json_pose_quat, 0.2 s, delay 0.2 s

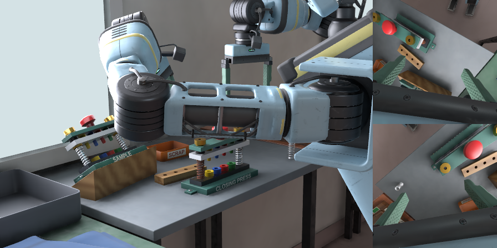R 453 -174 230, -1 1 -100, 56 83 1, 110. L 507 141 222, -13 -36 -92, -9 93 -35, 110. Base. Camera -260 1271 518, 52 -82 -23, -85 -53 -2
{"right": {"position": [0.453, -0.174, 0.230], "rotation": [0.005, -0.293, -0.956, -0.005], "gripper": 0.110}, "left": {"position": [0.507, 0.141, 0.222], "rotation": [0.074, 0.033, -0.980, 0.180], "gripper": 0.110}, "base": [0.000, 0.000, 0.000]}

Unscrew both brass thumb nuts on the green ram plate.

{"right": {"position": [0.452, -0.175, 0.231], "rotation": [0.004, -0.293, -0.956, -0.005]}, "left": {"position": [0.501, 0.091, 0.231], "rotation": [0.028, -0.170, -0.981, 0.084]}}
